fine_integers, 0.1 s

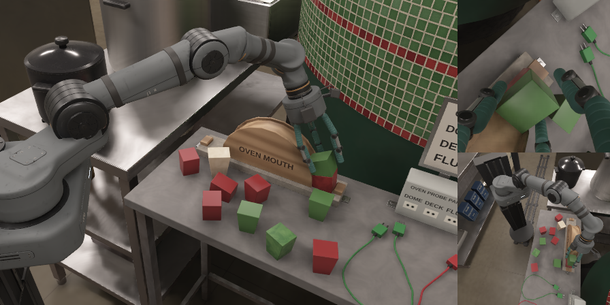R 750 198 112, 37 -31 -88, 68 -56 48, 73. Base. Camera 319 -624 819, 16 77 -62, 98 -18 3
74990,19779,11168,24177,11425,2905,7315,0,0,0

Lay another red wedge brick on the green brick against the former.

73165,20823,14268,24173,11423,2898,7314,2,-1,1
